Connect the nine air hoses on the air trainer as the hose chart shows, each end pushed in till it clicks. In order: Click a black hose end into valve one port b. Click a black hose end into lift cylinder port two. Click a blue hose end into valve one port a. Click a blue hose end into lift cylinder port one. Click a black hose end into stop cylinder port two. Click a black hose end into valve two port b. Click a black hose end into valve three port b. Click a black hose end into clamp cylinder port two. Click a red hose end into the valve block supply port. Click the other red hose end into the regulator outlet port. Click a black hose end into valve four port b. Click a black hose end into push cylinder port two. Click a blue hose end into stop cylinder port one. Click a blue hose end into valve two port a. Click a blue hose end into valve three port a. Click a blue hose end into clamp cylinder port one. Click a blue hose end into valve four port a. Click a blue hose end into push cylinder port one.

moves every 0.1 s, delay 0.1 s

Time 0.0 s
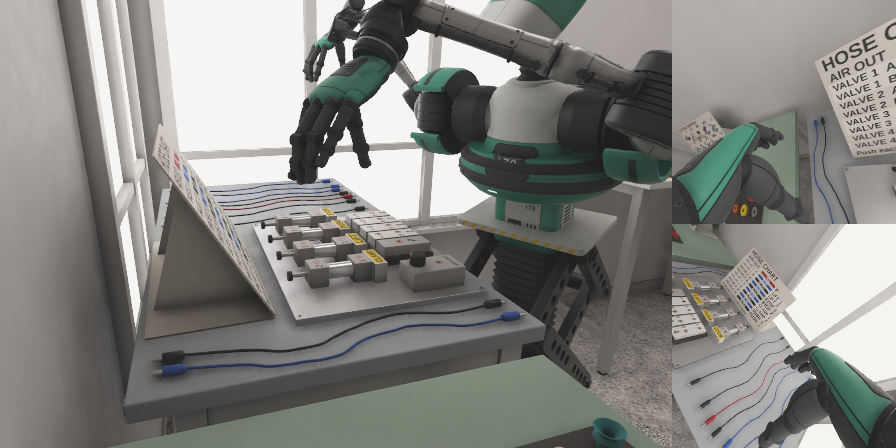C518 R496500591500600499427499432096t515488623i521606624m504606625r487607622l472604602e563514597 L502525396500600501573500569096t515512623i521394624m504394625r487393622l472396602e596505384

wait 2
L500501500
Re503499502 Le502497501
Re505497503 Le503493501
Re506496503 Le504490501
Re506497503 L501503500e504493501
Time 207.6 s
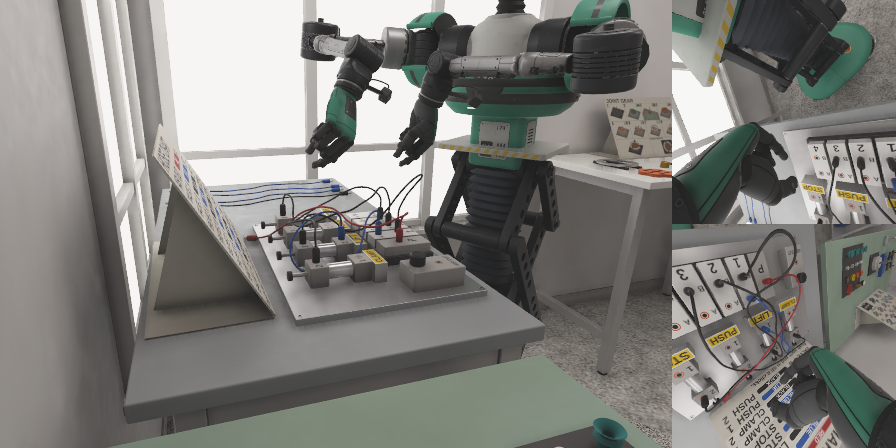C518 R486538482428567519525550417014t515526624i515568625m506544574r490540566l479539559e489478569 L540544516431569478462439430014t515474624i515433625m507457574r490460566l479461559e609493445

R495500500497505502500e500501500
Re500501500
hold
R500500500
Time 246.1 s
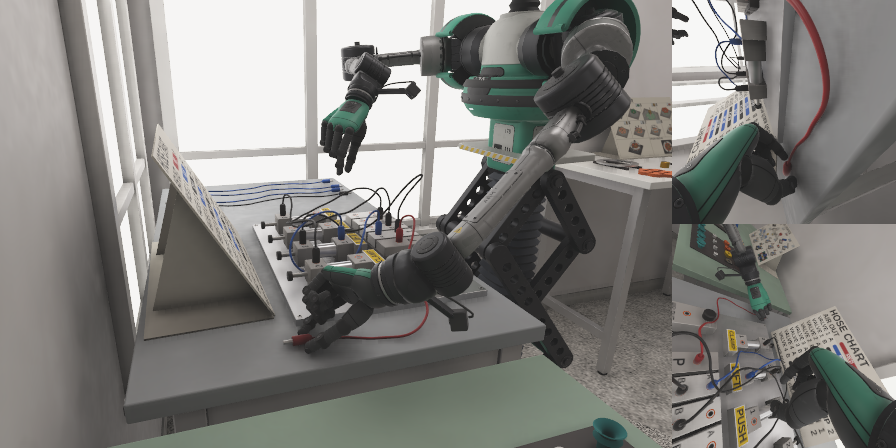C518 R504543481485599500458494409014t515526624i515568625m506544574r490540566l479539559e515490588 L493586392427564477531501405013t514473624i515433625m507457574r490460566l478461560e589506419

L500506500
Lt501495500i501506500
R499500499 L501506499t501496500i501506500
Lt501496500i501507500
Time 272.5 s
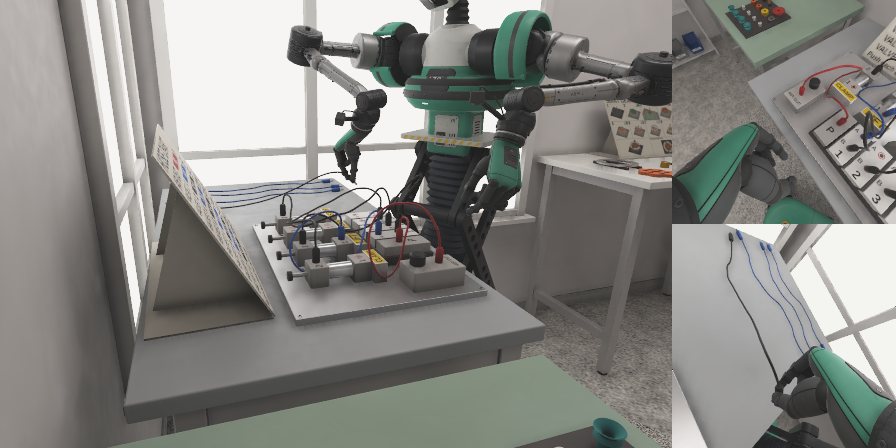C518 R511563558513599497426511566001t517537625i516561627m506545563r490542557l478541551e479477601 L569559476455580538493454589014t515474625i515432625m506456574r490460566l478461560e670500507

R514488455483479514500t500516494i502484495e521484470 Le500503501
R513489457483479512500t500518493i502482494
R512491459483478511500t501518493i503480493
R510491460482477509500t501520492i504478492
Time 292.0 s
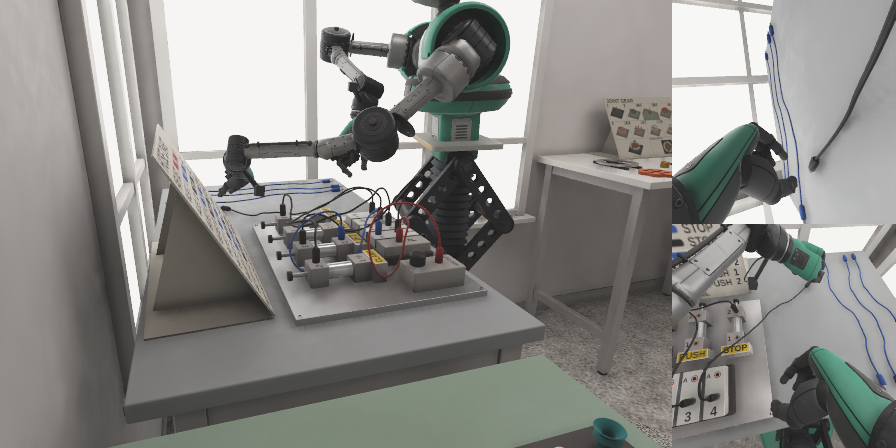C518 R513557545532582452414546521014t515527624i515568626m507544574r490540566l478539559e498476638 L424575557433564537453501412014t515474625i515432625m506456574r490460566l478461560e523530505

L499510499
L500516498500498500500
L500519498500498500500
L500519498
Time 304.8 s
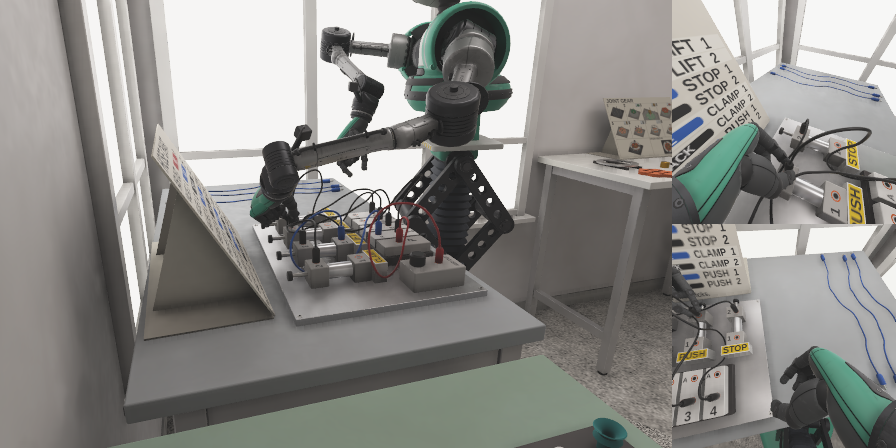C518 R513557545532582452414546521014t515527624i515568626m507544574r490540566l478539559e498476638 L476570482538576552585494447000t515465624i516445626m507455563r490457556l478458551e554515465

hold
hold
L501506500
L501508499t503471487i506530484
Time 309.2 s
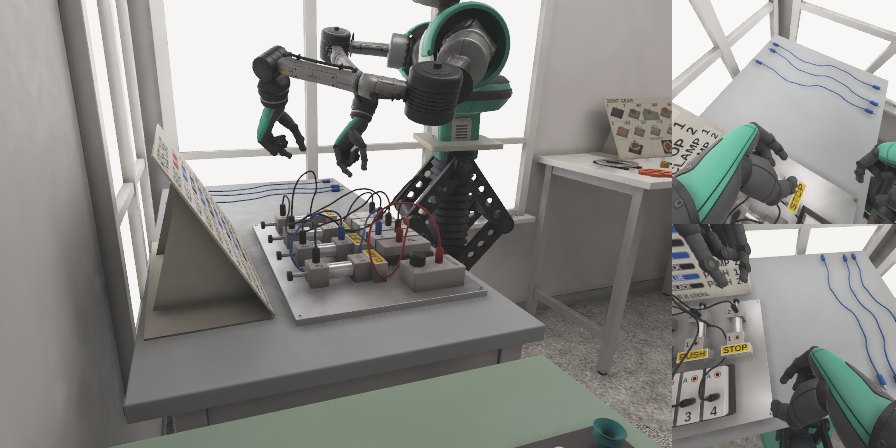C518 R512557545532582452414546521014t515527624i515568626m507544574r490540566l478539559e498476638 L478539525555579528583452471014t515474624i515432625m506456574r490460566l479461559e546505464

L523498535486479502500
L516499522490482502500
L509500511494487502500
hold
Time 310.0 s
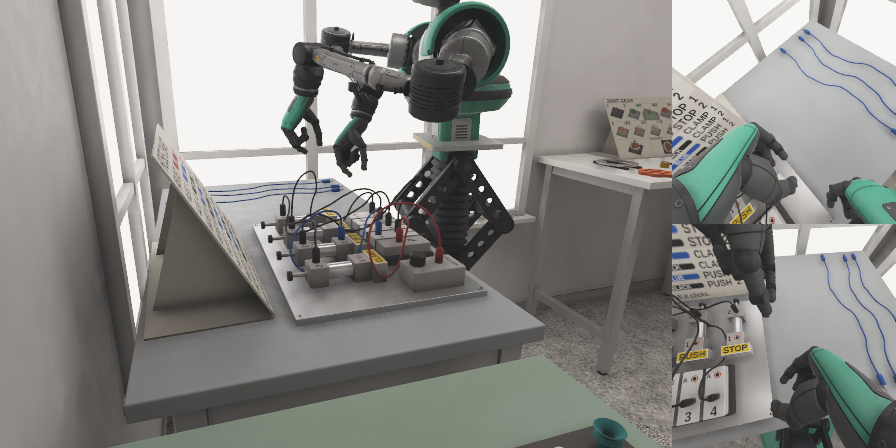C518 R513556545532582452414546521014t515527624i515568626m507544574r490540566l478539559e498475638 L485539535545585529588453502014t515474624i515432625m506456574r490460566l479461559e546504464

R500474500
R500466501
R500462500
R501464500
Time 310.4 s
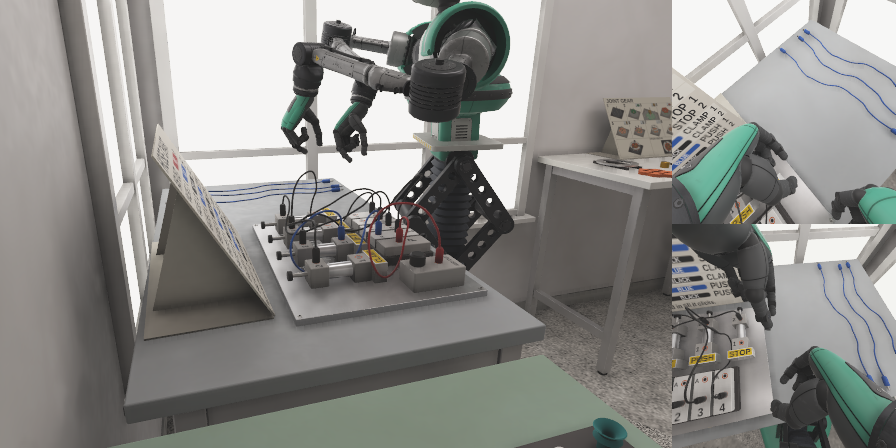C518 R512543545532582452414546521014t515527624i515568626m507544574r490540566l478539559e499469641 L485539535545585529588453502014t515474624i515432625m506456574r490460566l479461559e546504464

R501472500
R500481500
R500491500
hold
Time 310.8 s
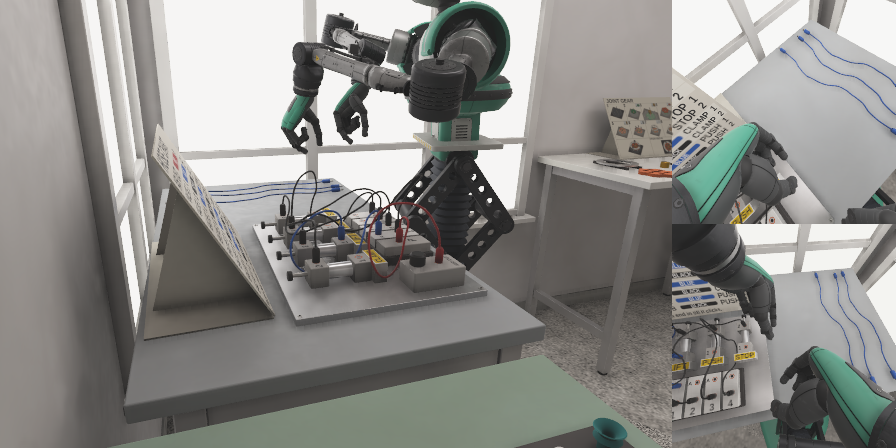C518 R513534545532582452414546521014t515527624i515568626m507544574r490540566l478539559e500465643 L485539535545585529588453502014t515474624i515432625m506456574r490460566l479461559e546504464

hold
hold
B499504510
B498510527
B497515544
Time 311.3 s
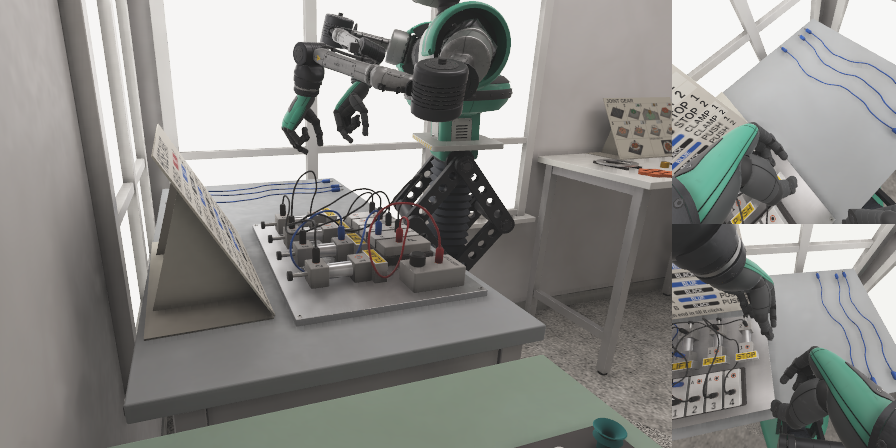C518 R514534542534582453413546518014t515527624i515568626m507544574r490540566l478539559e499465638 L487539531544585530588452505014t515474624i515432625m506456574r490460566l479461559e551504461

B496519556
B495522562
B495522561
B496518553
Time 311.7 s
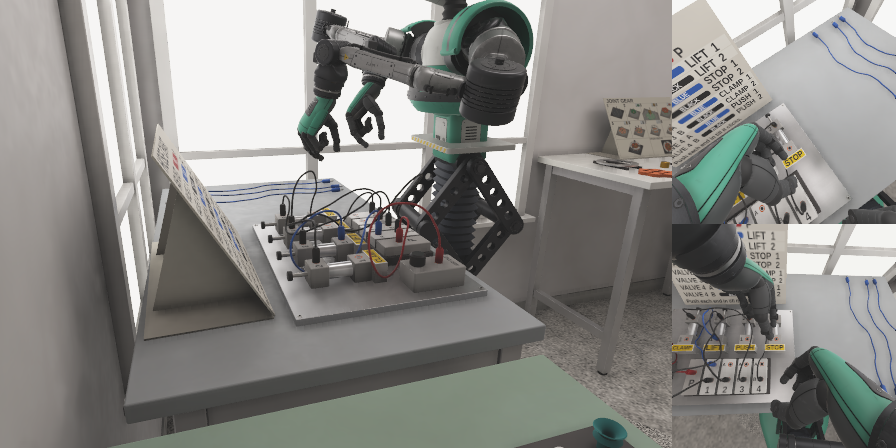C518 R525534522541582460411546503014t515527624i515568626m507544574r490540566l478539559e493465616 L500540507538584537586453519014t515474624i515432625m506456574r490460566l479461559e574504450

B497513539
B498507521
hold
hold
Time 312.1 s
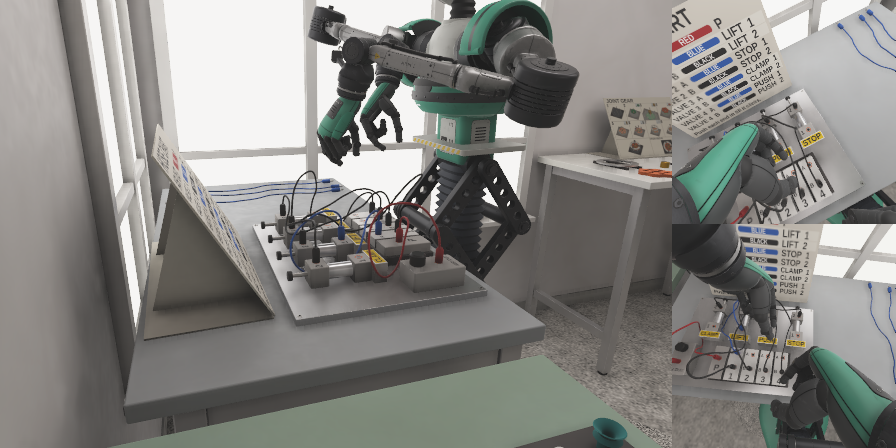C518 R531534515544582463411546497014t515527624i515568626m507544574r490540566l478539559e492465606 L507539498535585540584453525014t515474624i515432625m506456574r490460566l479461559e585504446

R499500501500500500500
hold
hold
hold
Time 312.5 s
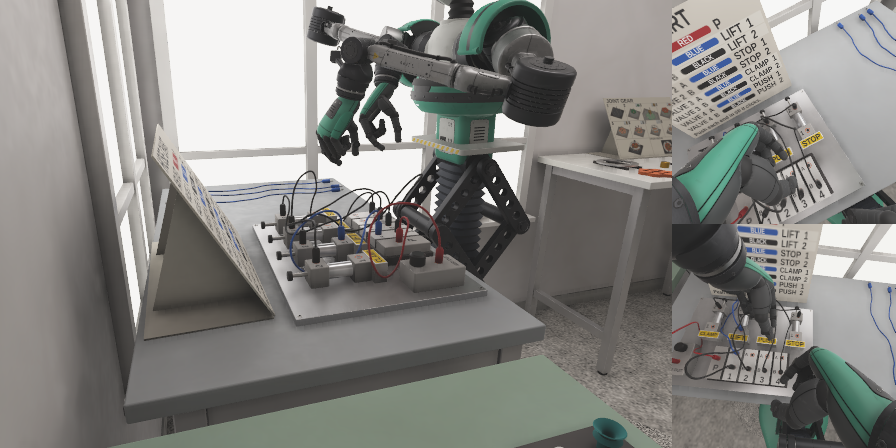C518 R530534515544582463411546497014t515527624i515568626m507544574r490540566l478539559e492465606 L507539498535585540584453525014t515474624i515432625m506456574r490460566l479461559e585504446

hold
hold
R498501503501502498500 L498499498498496502500
R496503507503504495500 L495498493495491504500
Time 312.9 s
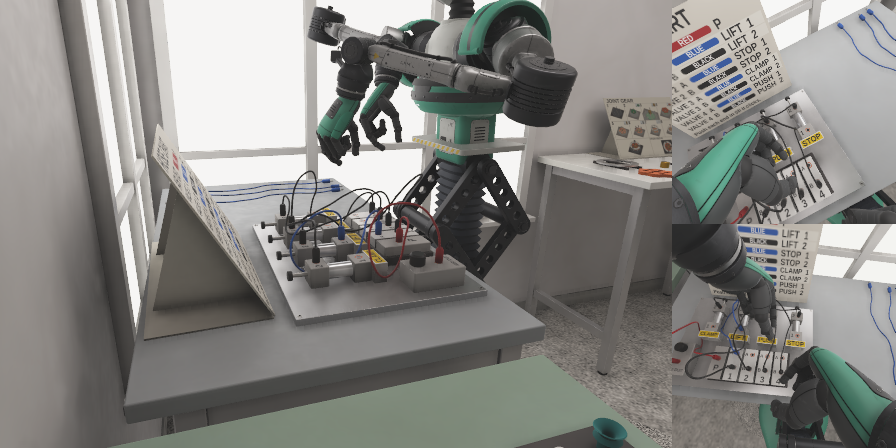C518 R530535516544582463412547498014t515527624i515568626m507544574r490540566l478539559e492465606 L506539498534585540584454528014t515474624i515432625m506456574r490460566l479461559e585504446

R492507518506507492500 L490496483492487506500
R487512529509509490500 L484495474491485508500
R482515539512510489500 L481496470490487508500
R480517545515509490500 L482497470490489507500
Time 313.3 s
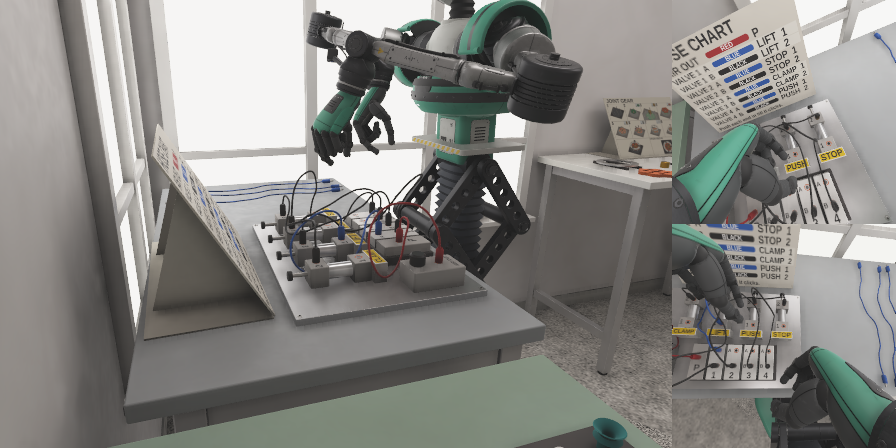C518 R525539527550580467419557514014t515527624i515568626m507544574r490540566l478539559e490469615 L500538488518592534581467548014t515474624i515432625m506456574r490460566l479461559e586503446

R480517547516508491500 L484498471491492506500
R481517547517508493500 L487499472492494506500
R482517547518508494500 L489500473493497505500
R482517547518507494500 L492501475494498505500
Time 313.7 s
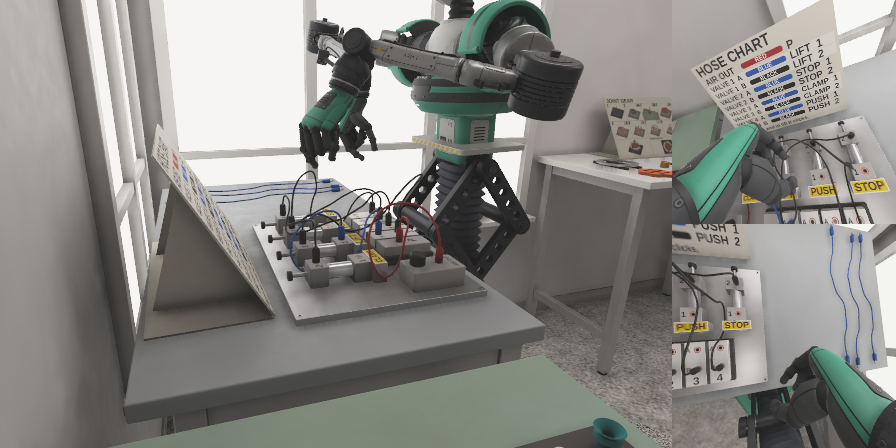C518 R518546547556580479429560537014t515527624i515568626m507544574r490540566l478539559e489472627 L494538476508597524578479559014t515474624i515432625m506456574r490460566l479461559e587502445

R482517547518507495500e502501519 L493501478494500505500
R482517548519507495500e502501515 L494502479494502505500
R482516548520507496500e501502511 L496503481495503504500
R482517547520508496500e502503510 L499504482496504504500
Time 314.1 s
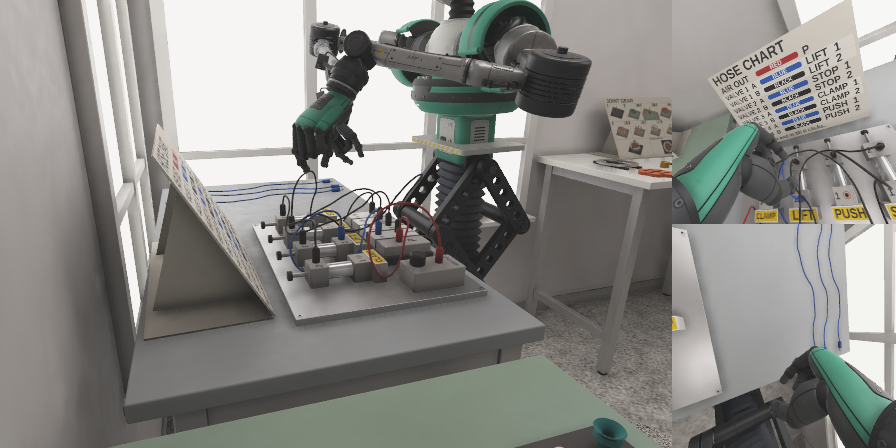C518 R511553567561579494439553559014t515527624i515568626m507544574r490540566l478539559e490473634 L491539467502599517580489558014t515474624i515432625m506456574r490460566l479461559e590501445

R483517547520508497500e501504508 L500503483496506504500
R483517547521508497500 L502504484496508504500e516490497
R483518548522508497500 L504505486497510504500
R484518548522508497500 L505504487498511505500
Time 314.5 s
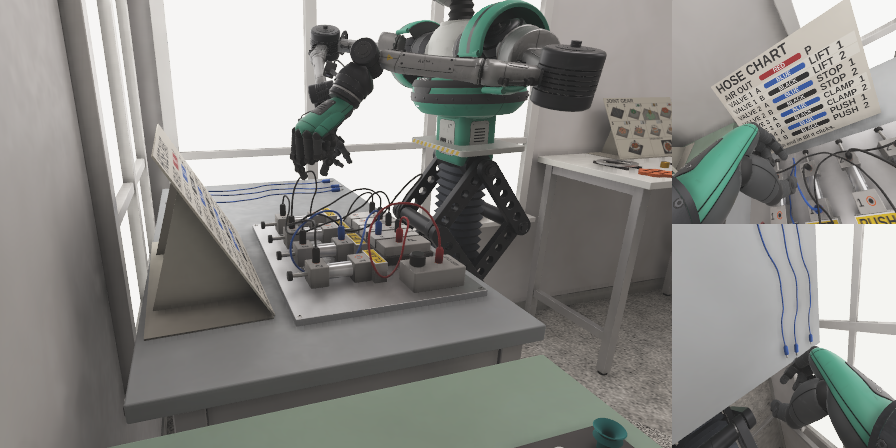C518 R504560587566575508450536579014t515527624i515568626m507544574r490540566l478539559e490475638 L491540460498599511587496549014t515474624i515432625m506456574r490460566l479461559e596497444

R485521548523508498500 L508508490499514505500
R485522545523509498500 L510507492499516505500
R487523539522509499500 L512507495500518505500
R491523531519507499500 L511506498501518505500
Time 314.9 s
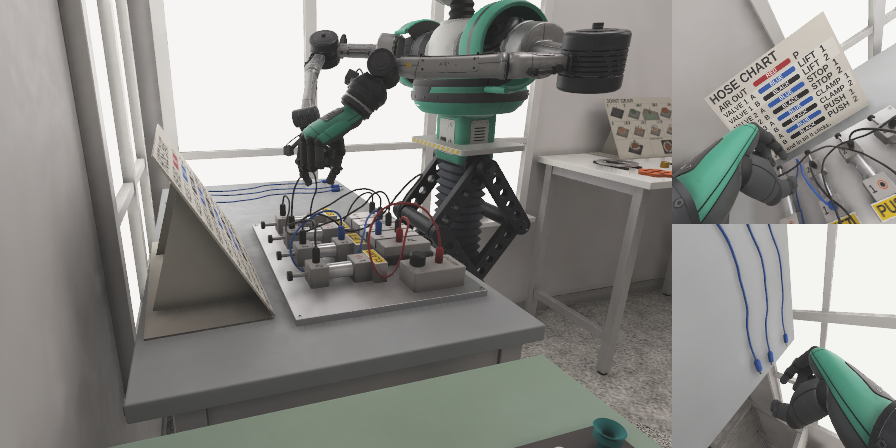C518 R498569606571567521462510592014t515527624i515568626m507544574r490540566l478539559e490481637 L495544457493599511596503529014t515474624i515432625m506456574r490460566l479461559e605491444

R495519519513504500500 L508504499501514504500
R498514508 L504502500501509503500
R499508503502500501500 L502501500501505502500
R499504501 L501500500501503501500
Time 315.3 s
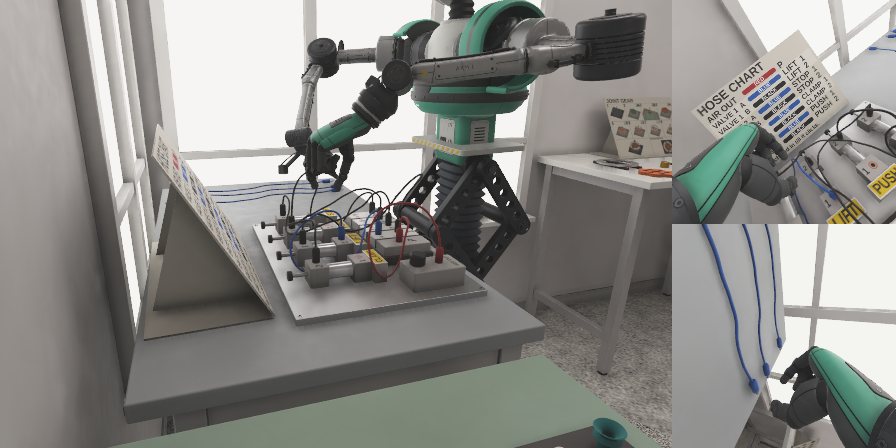C518 R497575612572564527466500594014t515527624i515568626m507544574r490540566l478539559e489486634 L497545457490599513599508514014t515474624i515432625m506456574r490460566l479461559e609487444

hold
hold
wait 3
R501505500500501500500
R501510500
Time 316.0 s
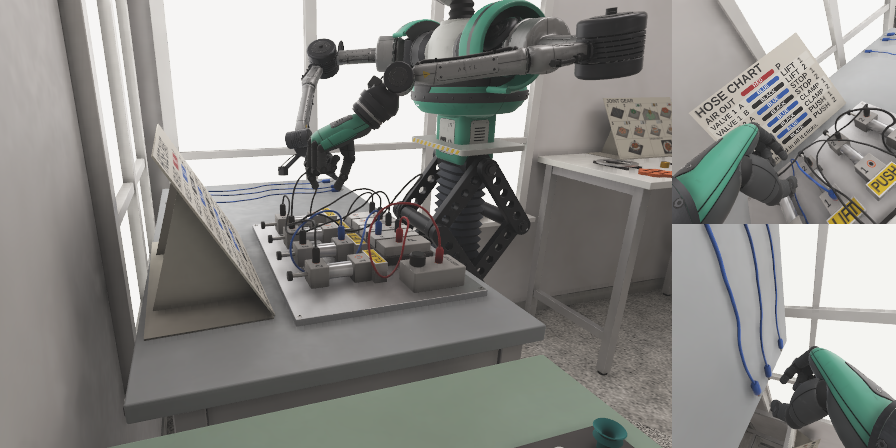C518 R497575612572564527466499594014t515527624i515568626m507544574r490540566l478539559e489487633 L497545457490599514599508513014t515474624i515432625m506456574r490460566l479461559e609487444

R502516500500501500500
R502519500500501500500
R502519500
R501516500
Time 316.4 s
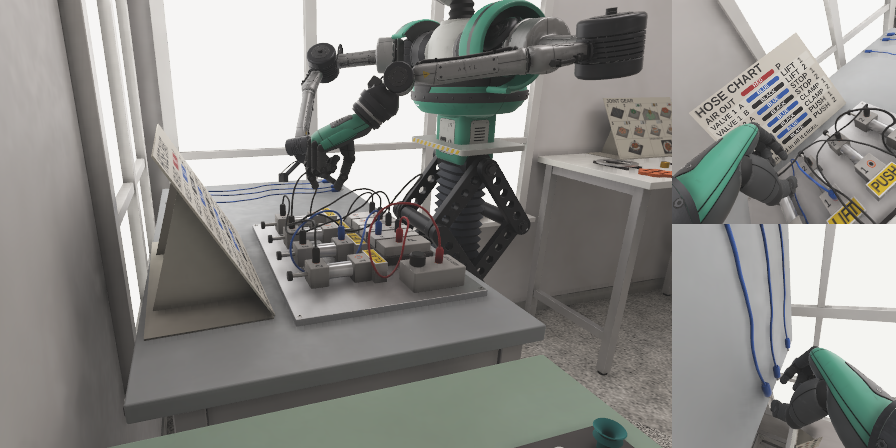C518 R498582612572564526467499594014t515527624i515568626m507544574r490540566l478539559e489492631 L497545457490599514599508513014t515474624i515432625m506456574r490460566l479461559e609487444

R500513500
R500509500
R500505500
hold
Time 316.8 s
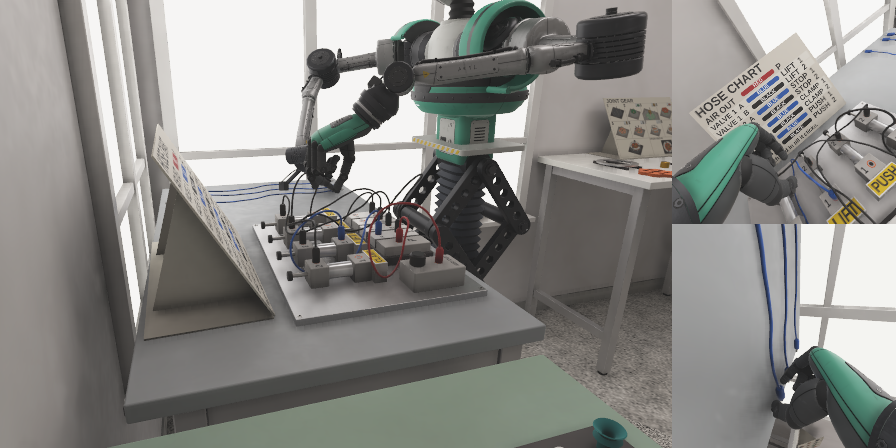C518 R498586612572564526467499594014t513527624i514568626m507544574r490540566l478539559e489494629 L497545457490599514599508513014t515474624i515432625m506456574r490460566l479461559e609487444

Ri501499500
Rt503499501i501498500
Rt503502501i501496500
R501505501t502505500i501494500
R501506501t502506500
Rt502507500i501492500
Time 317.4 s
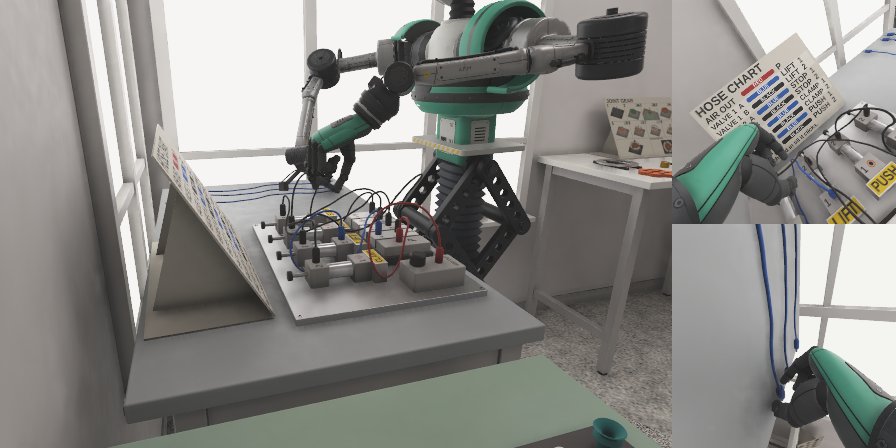C518 R497586612572564526467498594012t513529625i514568626m507544574r490540566l478539559e489494629 L497545457490599514599508513014t515474624i515432625m506456574r490460566l479461559e609487444

Rt502506500
R501506500498501500500t502506500i501490499
Rt502506500i502488499
Rt502506500
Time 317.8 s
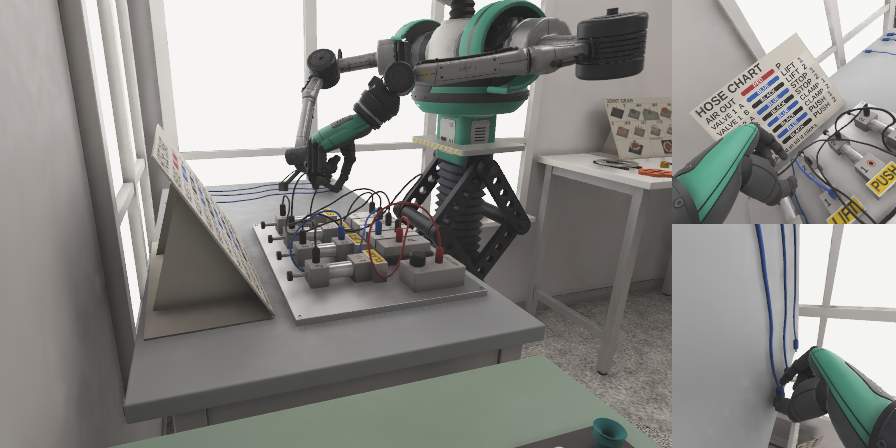C518 R497586612572564526468497595005t513535625i514566627m507544574r490540566l478539559e489494629 L497545457490599514599508513014t515474624i515432625m506456574r490460566l479461559e609487444

Rt502506499i502486498
Rt502504499
Rt502508497i503482495m500500499r500500499
Rt502512496i504478494m500500497r500500497l501501498
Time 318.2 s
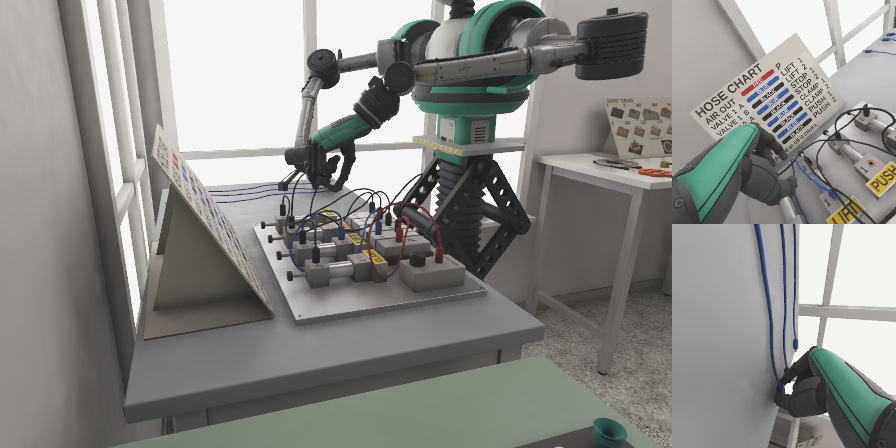C518 R497586612572564527468497595000t514539625i515565628m507544574r490540566l478539559e489494629 L497545457490599514599508513014t515474624i515432625m506456574r490460566l479461559e609487444

Rt502514495i504475492
Rm500500497r500500497l501501497
R502506499t503515494i505474491m500500497r500500497
R500499498t503516494i505472490m500500497l500500498
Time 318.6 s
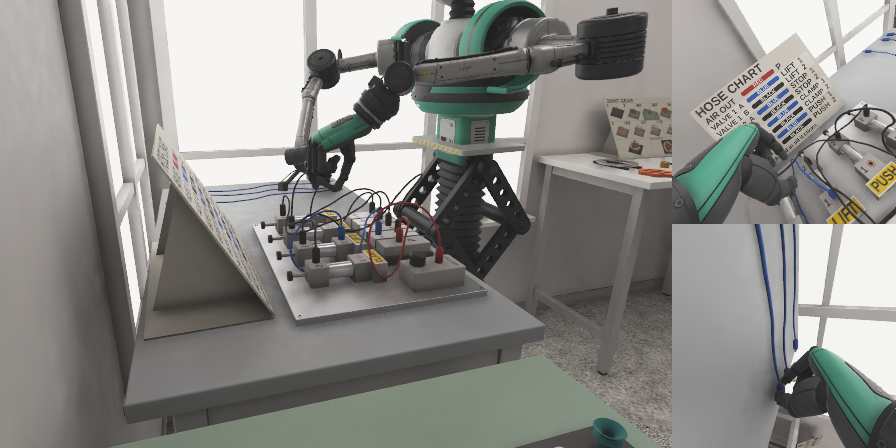C518 R497586612572564527468497595000t514541624i515564628m507544570r490540563l479540557e489494629 L497545457490599514599508513014t515474624i515432625m506456574r490460566l479461559e609487444

R497491495496500501500m500500497r500500497l500500498
R492479486493498505500m500500497l500500498
R489469477489496509500t502515494i499478492m500500497r500501497l500501498
R489466466485494515500t504511497i497484495m500500497r500501497l500501498
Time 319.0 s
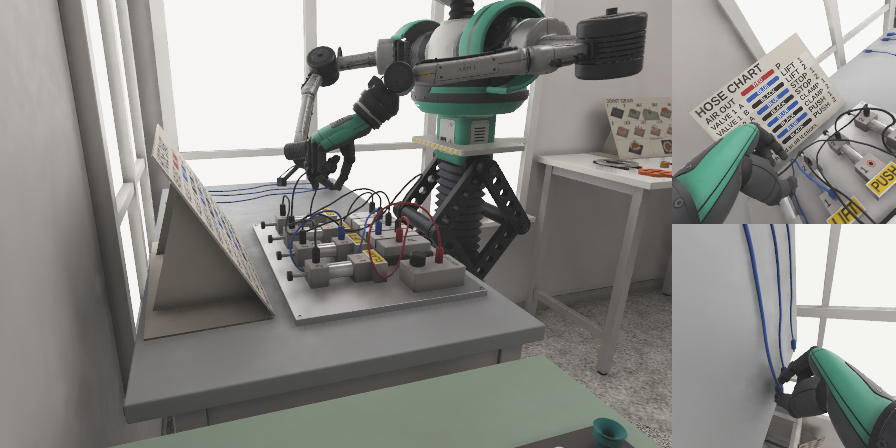C518 R495581608569568524466502594000t513539624i521560628m507544567r490540560l479540554e489487632 L497545457490599514599508513014t515474624i515432625m506456574r490460566l479461559e609487444

R492468458482492518500t506513496i498483494m500500497l500501498e501469505
R495472452481491520500t507517494i502482494m500501498r500501498l500501498e501471499
R496477449481491520500t505521492i503481493e501476495
R498481448481491519500t503522492i503480493m500501499r499501499
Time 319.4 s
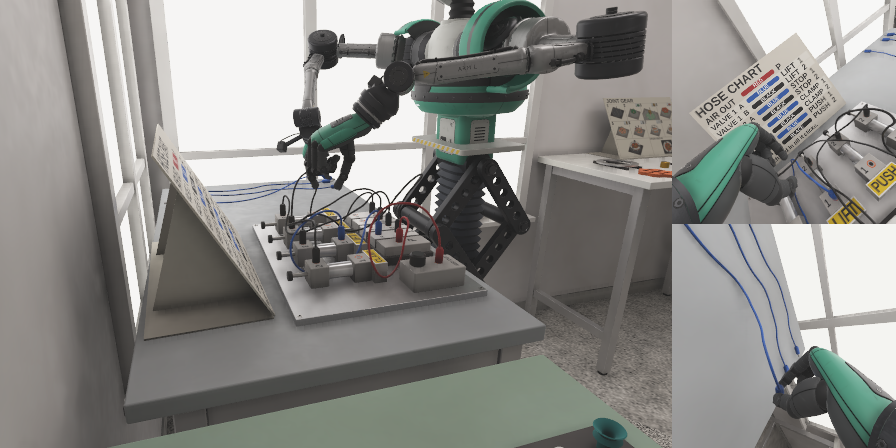C518 R491569589546588511453514587000t516537625i516560627m507545563r490541557l478541551e489476632 L497545457490599514599508513014t515474624i515432625m506456574r490460566l479461559e609487444

R498481448482491519500t502521492i503478492r499502499
R500485448483491519500
R500485447483491519500
R501486447483490519500
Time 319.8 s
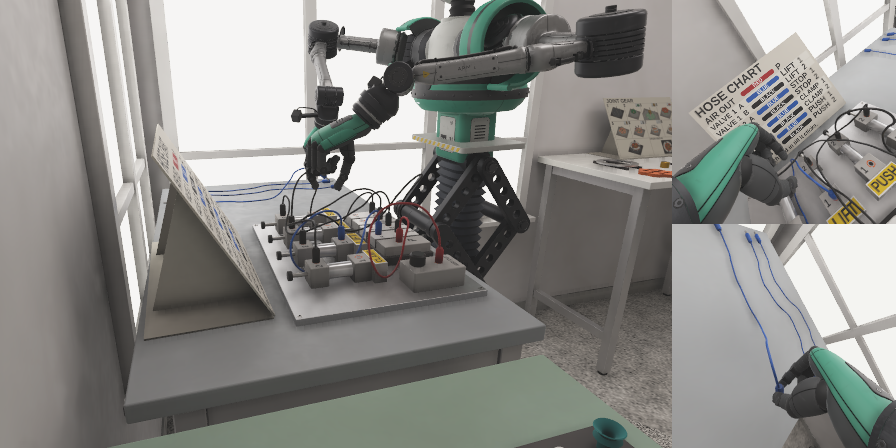C518 R489562567519598491437519575000t516538625i515560627m507545563r490543556l478542551e489471624 L497545457490599514599508513014t515474624i515432625m506456574r490460566l479461559e609486444

R501487447483490519500
R501489447483490519500e502495470
R502490447483489519500e503495469
R502493447483487520500e502508470
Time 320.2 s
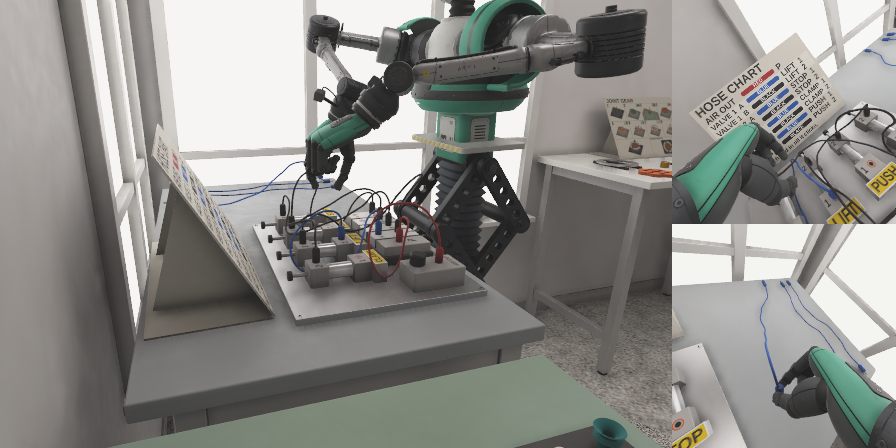C518 R488557544496595469422516561000t516538625i515560627m507545563r490543556l478542551e490469612 L497545457490599514599508513014t515474624i515432625m506456574r490460566l479461559e609487444

R501495447483487520500t501521492e502519473
R501504452484487519500e503522472
R501511459485488517500
R501517472490492512500
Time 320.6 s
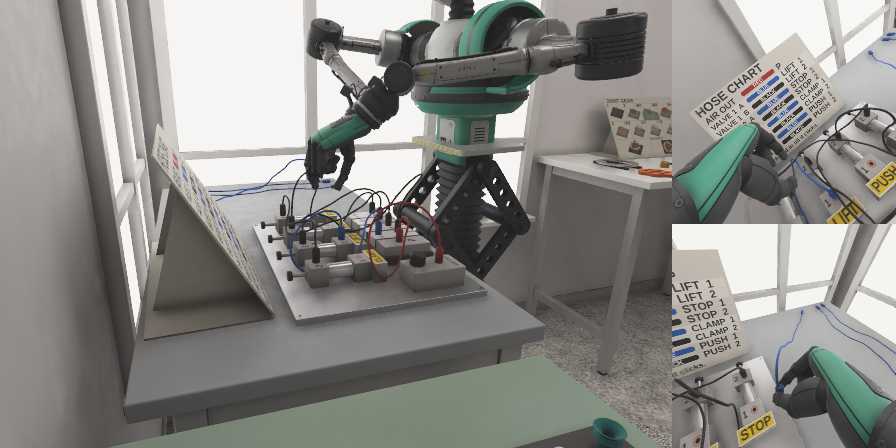C518 R488556522479582447410504542000t516538625i515560627m507545563r490543556l478542551e491476600 L497545457490599514599508513014t515474624i515432625m506456574r490460566l479461559e609486444

R501522485496496505500
R499519494
R499514499t500518493i503481494
R499508501t500513495i503486496
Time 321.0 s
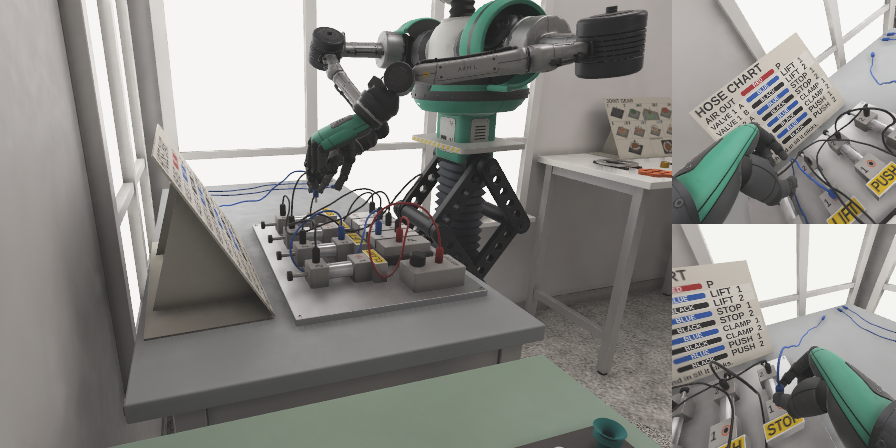C518 R488564515477577441407500537000t516538625i515561627m507545563r490543556l478542551e493482596 L497545457490599514599508513014t515474624i515432625m506456574r490460566l479461559e609486444

R500504501t500511496i502487496
Rt501513496
Rt501513496m500500501r500500501
hold
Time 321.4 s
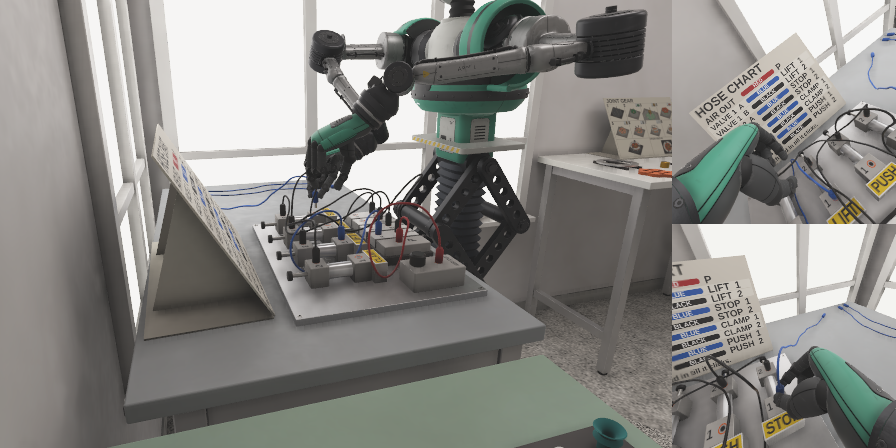C518 R488565515476577441407500537001t515538625i515561627m507545563r490543556l478542551e493483596 L497545457490599514599508513014t515474624i515432625m506456574r490460566l479461559e609486444

hold
hold
R501501498502500503500
R502502496504500506500
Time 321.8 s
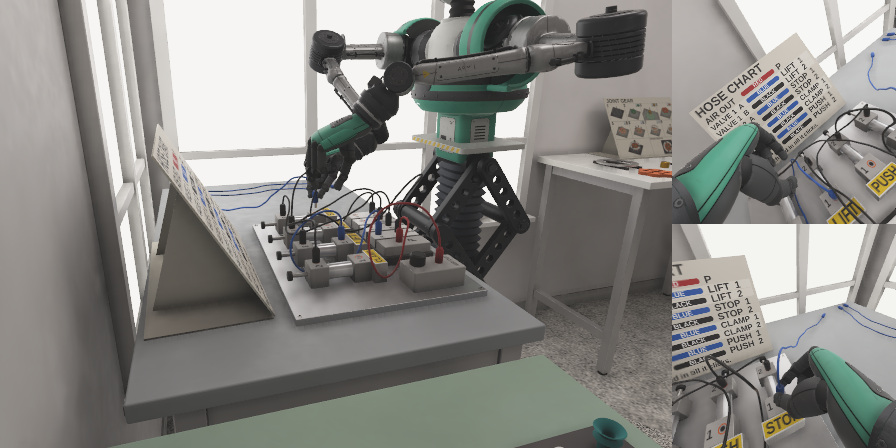C518 R488565515476577441407500537000t515538625i515561627m507545564r490543557l478542551e493483595 L497545457490599514599508513014t515474624i515432625m506456574r490460566l479461559e609486444

R502504496504500505500
R500504498
R500503500
hold
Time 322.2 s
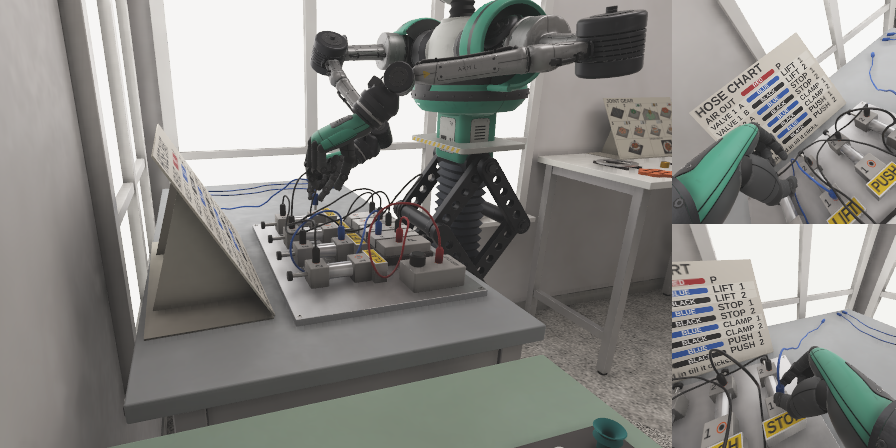C518 R488567514472578444407493537000t515538625i515561627m507545564r490543557l478542551e494484591 L497545457490599514599508513014t515474624i515432625m506456574r490460566l479461559e609486444

R500501501
hold
hold
hold
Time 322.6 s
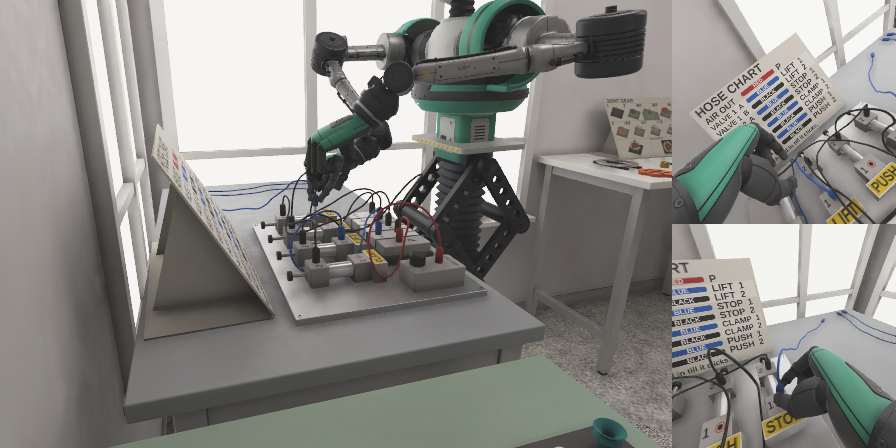C518 R488567514472578444407493537000t515538625i515561627m507545564r490543557l478542551e494484591 L497545457490599514599508513014t515474624i515432625m506456574r490460566l479461559e609486444

hold
R500499500
R501500500
R501501500
R501503500
R500503500
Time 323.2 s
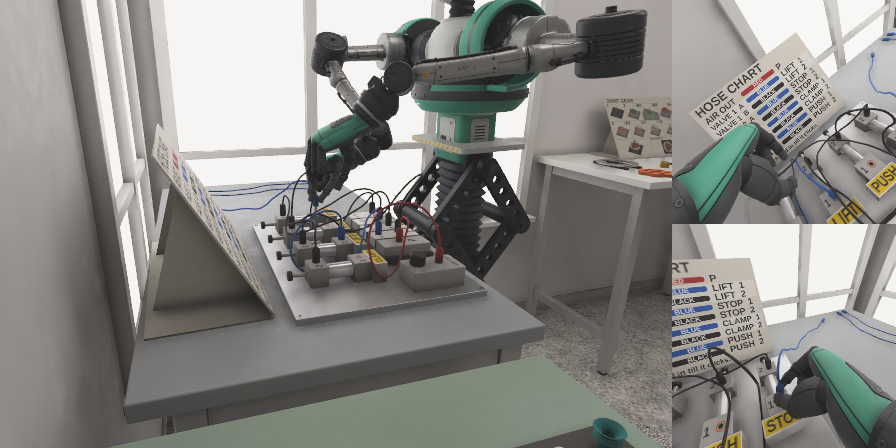C518 R489568514472578444407493537000t515538625i515561627m507545564r490543557l478542551e495485591 L497545457490599514599508513014t515474624i515432625m506456574r490460566l479461559e609486444

R500502500e498509504
R500501500e497512507
R500501500e498510505
Rt501515495i502485496
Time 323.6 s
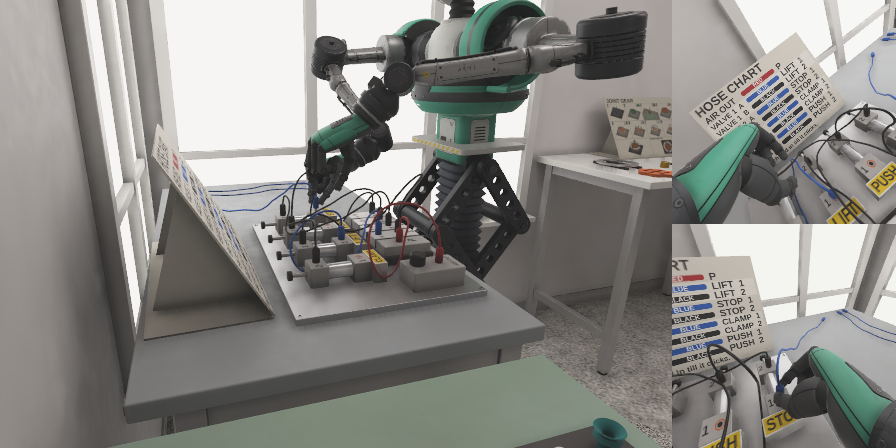C518 R489569514472578444407493537000t515538625i515561627m507545564r490543557l478542551e494488593 L497545457490599514599508513014t515474624i515432625m506456574r490460566l479461559e609487444

R500501500t501513496i502486497
hold
Rt501512496
Rt501513495i503483495
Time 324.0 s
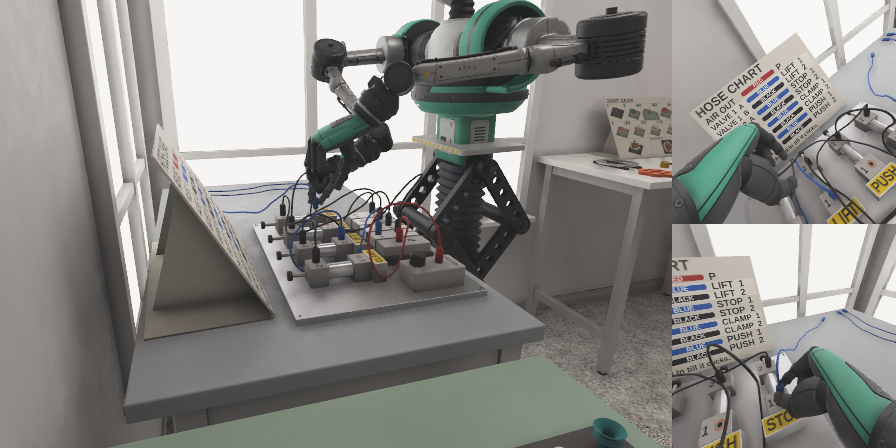C518 R489569514472578444407493537000t515539625i515562628m507545564r490543557l478542551e494489593 L497545457490599514599508513014t515474624i515432625m506456574r490460566l479461559e609487444

Rt501515494i503482494m500500499r500500499
Rt501517493i503480493
Rt501516494i502483495
Rt501514496i502485496
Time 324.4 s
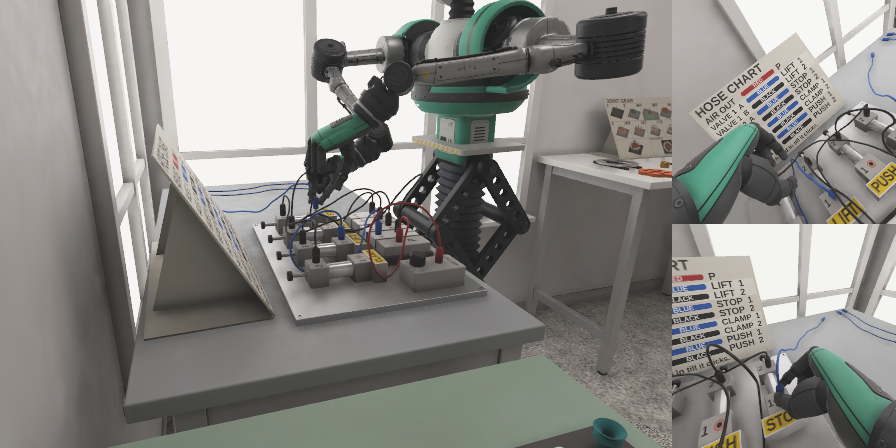C518 R489569514472578444407493537000t514538624i515561627m507545563r490543556l478542551e494489593 L497545457490599514599508513014t515474624i515432625m506456574r490460566l479461559e609487444

Rt502518494i503481494
R501502500500500501500t502520492i504477492
Rt503523490i505474490
R501503500t503526489i505472489
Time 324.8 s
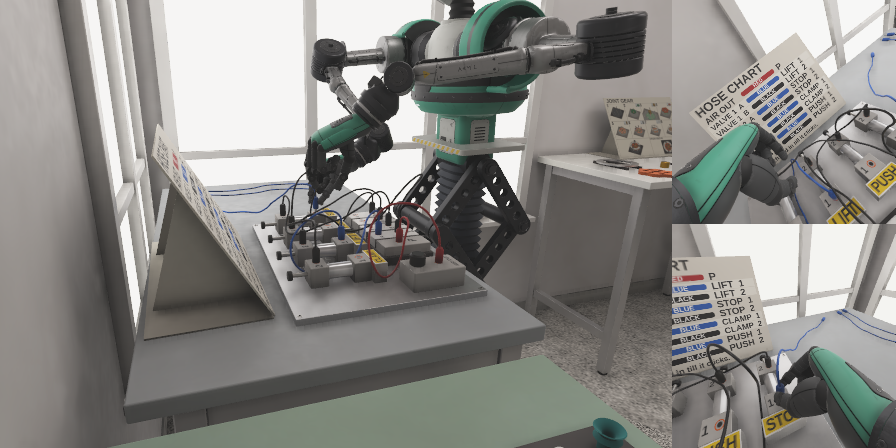C518 R489569514471578444407492537000t515539624i515562627m507545563r490543556l478542551e494489592 L497545457490599514599508513014t515474624i515432625m506456574r490460566l479461559e609487444

Rt503528487i506469487
R501504500500500500500t503530486i506467486
R500505500t503529487
R500505500
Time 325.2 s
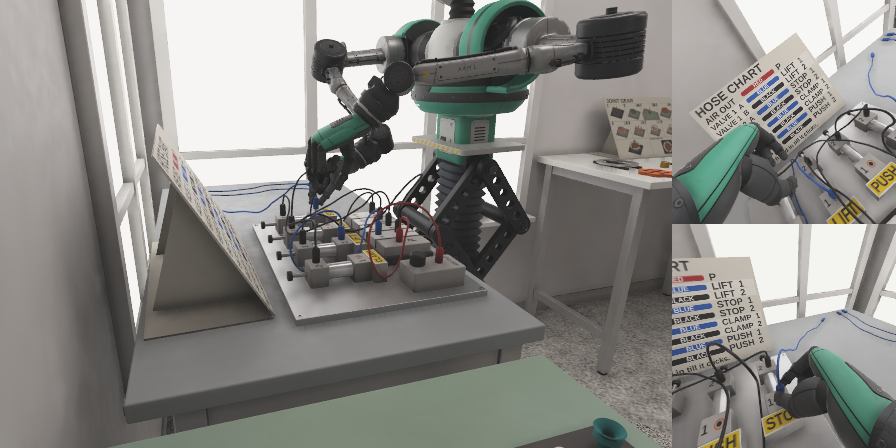C518 R489569514471577444408492537000t515540624i516561627m507545563r490543556l478542551e494490592 L497545457490599514599508513014t515474624i515432625m506456574r490460566l479461559e609487444

R500504500t503529486
hold
R500503500
hold
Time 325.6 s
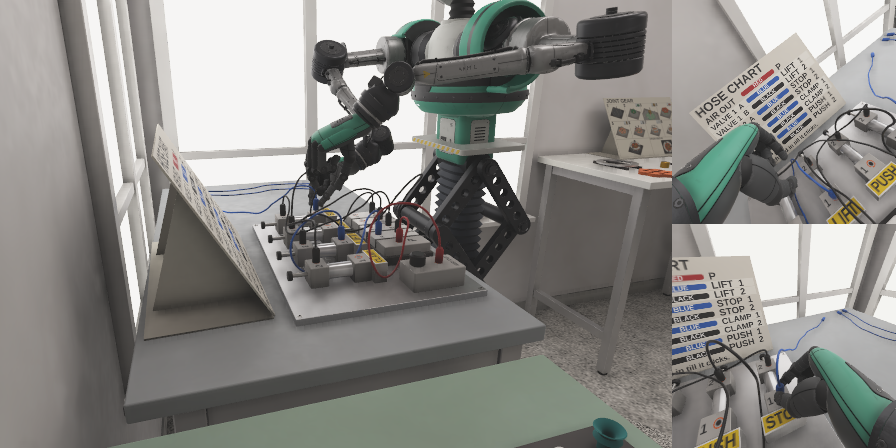C518 R489570514471577444408492537000t515540624i516562628m507545563r490543556l478542551e494490592 L497545457490599514599508513014t515474624i515432625m506456574r490460566l479461559e609487444

hold
R501505500t504530485i506465484
R501507500t504531485
R501509501i506464484
